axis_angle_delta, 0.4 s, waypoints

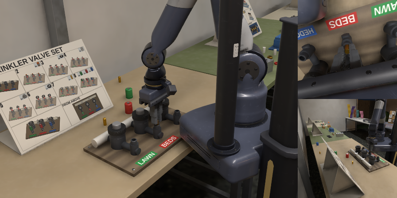R 203 230 82, 0 1 -100, -45 89 0, 12. Base. Camera -694 640 646, 82 -36 -44, -42 -91 -5

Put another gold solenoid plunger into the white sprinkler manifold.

position: 0.0 0.0 -0.4; rotation: -0.77 -0.64 0.07 0.4; gripper: 2.6
base: 0.0 0.0 0.0
